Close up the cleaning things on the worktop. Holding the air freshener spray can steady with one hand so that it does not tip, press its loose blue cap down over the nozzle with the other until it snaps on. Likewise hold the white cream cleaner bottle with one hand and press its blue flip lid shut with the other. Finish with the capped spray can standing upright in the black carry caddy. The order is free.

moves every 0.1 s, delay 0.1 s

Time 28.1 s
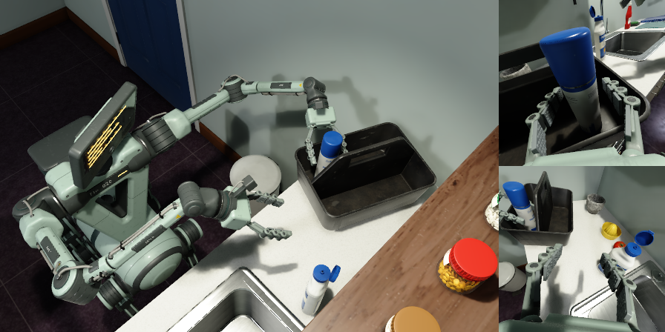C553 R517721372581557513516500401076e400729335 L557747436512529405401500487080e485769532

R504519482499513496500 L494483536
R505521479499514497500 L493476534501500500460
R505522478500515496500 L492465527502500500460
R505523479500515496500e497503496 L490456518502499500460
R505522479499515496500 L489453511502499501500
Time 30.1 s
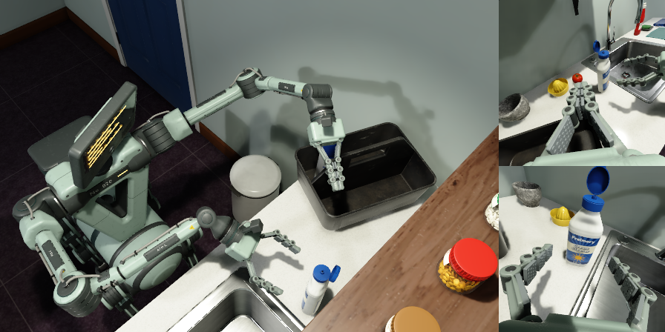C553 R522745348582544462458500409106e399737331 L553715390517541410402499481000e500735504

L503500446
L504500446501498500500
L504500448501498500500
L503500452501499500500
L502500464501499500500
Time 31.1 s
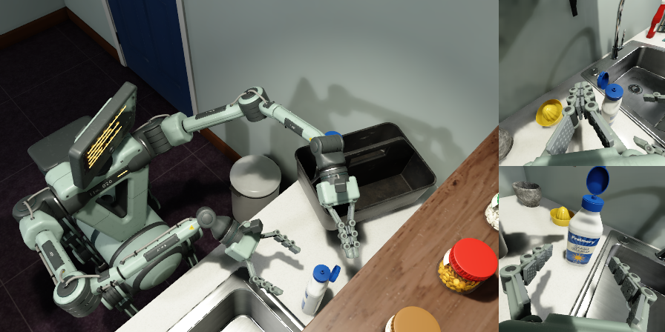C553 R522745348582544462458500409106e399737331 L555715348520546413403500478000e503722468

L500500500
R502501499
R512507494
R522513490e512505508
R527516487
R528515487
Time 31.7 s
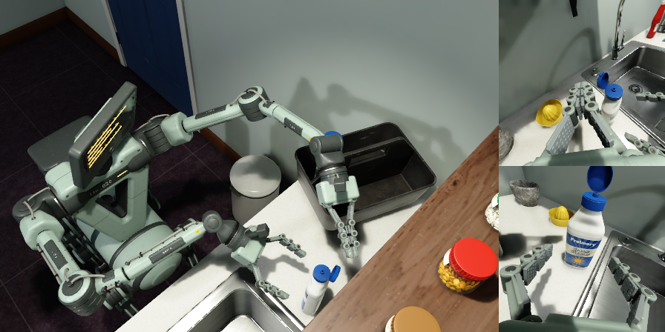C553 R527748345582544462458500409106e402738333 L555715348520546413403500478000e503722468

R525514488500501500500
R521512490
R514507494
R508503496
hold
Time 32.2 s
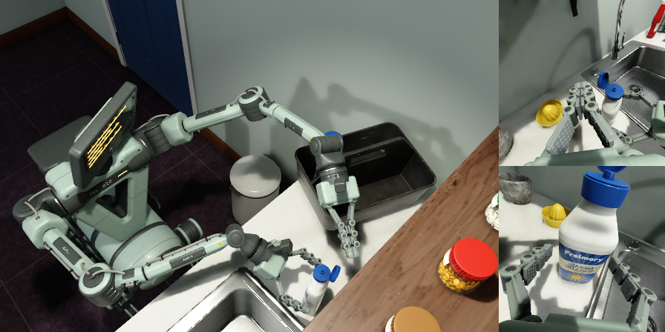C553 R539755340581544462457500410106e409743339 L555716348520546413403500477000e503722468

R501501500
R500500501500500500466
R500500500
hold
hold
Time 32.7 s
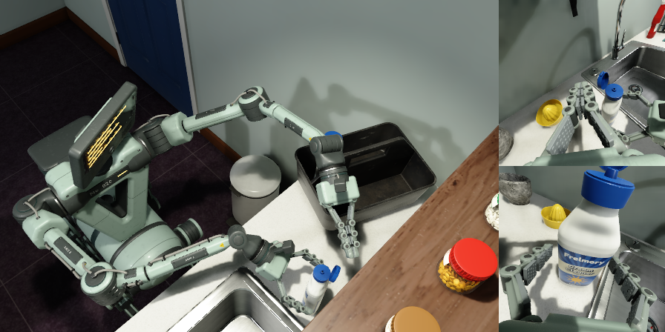C553 R540755339581544462457500410106e410744340 L555715348520546413403500478000e503722468

hold
hold
hold
hold
L501501498
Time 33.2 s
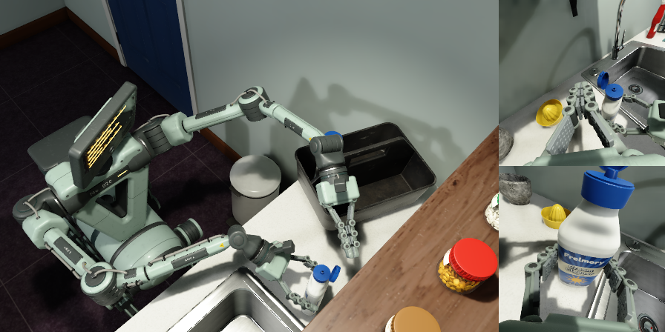C553 R540755339581544462457500410078e410744340 L555715348520546413403500478000e503722468

R500500500500500500493 L503507487
R500500500500500500504 L505513476
L506515471
L504512474
L497503485
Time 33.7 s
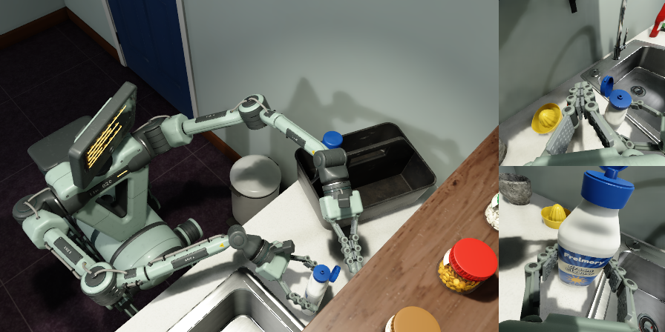C553 R540755339581544462457500410078e410744340 L557720340520546413403500478000e503723460

L490494496
L484489505e497489512
L481488508
L479490510
L478496509
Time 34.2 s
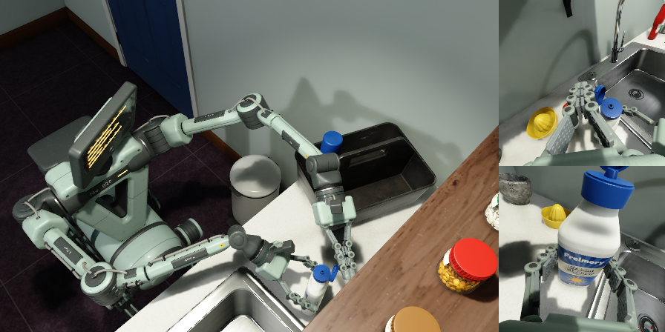C553 R540755339581544462457500410078e410744340 L551717337520545413403500477000e501720461

L478500509
L478504509
L481508509
L484510507
L490512503
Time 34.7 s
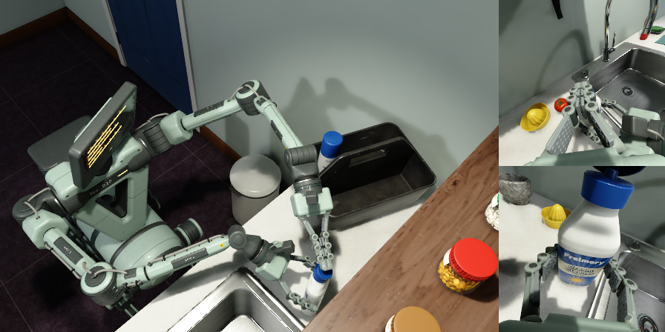C553 R540755339581544462457500410078e410744339 L539718343521545413403500477000e501718472

L496513500
L499517498
L502523497
L503525496
L503527496e501502497
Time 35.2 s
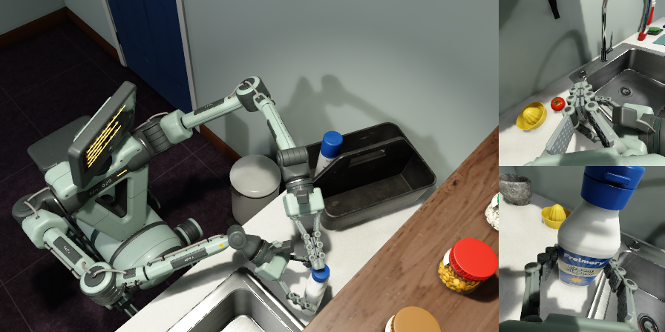C553 R540755339581544462457500410078e410744339 L536721344521542412403501477000e501720476

L503527495
hold
hold
L502515496
R501500500500500500528 L501502499
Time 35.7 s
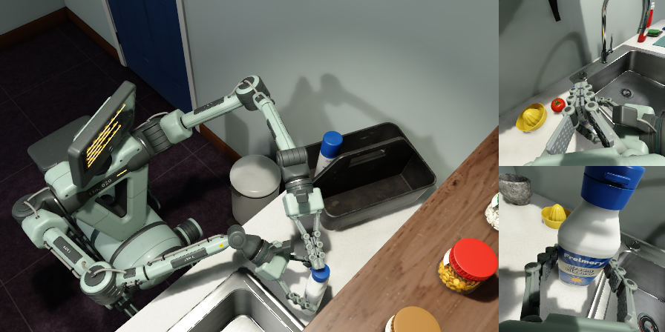C553 R540755339581544462457500410078e410744339 L536721344521540411403501477000e501720477

L499489506
L496476515
L493467526
L492469533500500500540
R498499501 L492471535500500500540
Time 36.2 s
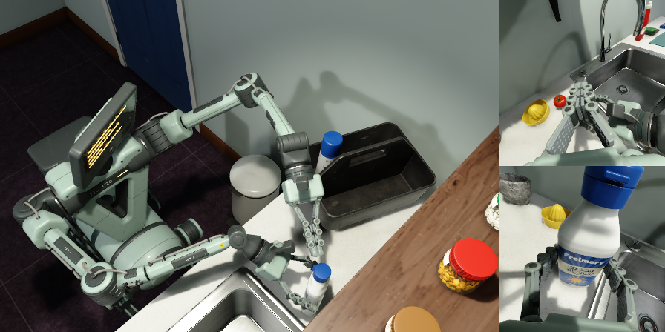C553 R540755339581544462457500410078e410744340 L534712350520545413403500477000e499717479

R495497502 L493473533500500500540e493495521
R484491507 L494479526500500500540
R472485513e481487485 L495486517500500500540
R465482516 L498494508500500500540
R464481516 L499498502
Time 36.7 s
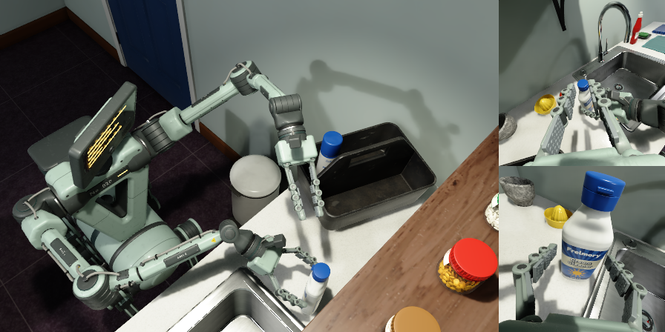C553 R533751343582543462457500410100e406741336 L531699366521545413403500477034e496715489

R471485513
R480491509 L500500499
R490496504
R498499501
hold
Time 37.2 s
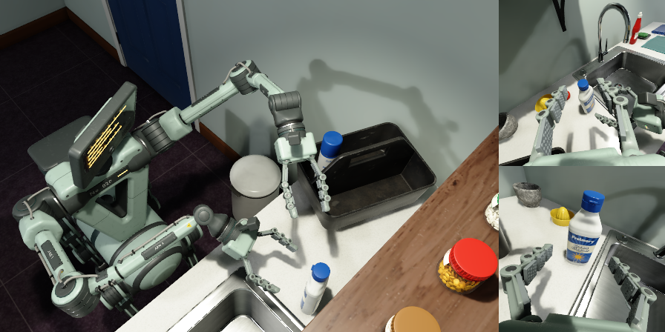C553 R520744349581544462457500410106e398736331 L531699366520545413403500477060e496715489

hold
hold
hold
R500500500
hold
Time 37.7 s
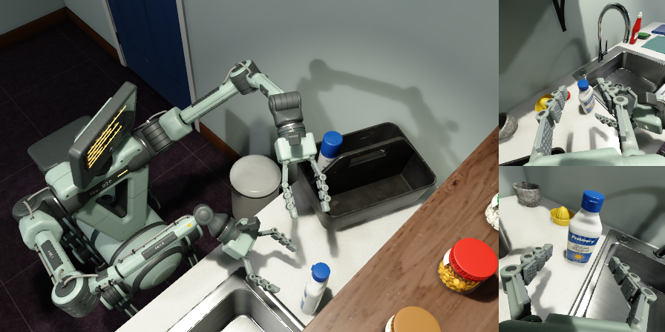C553 R520744349581544462457500410106e398736331 L531699366520545413403500477060e496715489

hold
hold
hold
hold
hold
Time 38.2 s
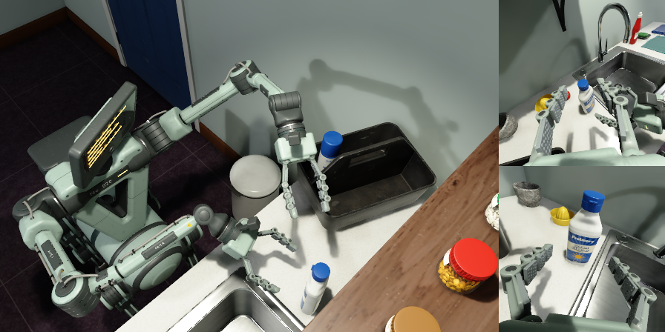C553 R520744349581544462457500410106e398736331 L531699366520545413403500477060e496715489

done
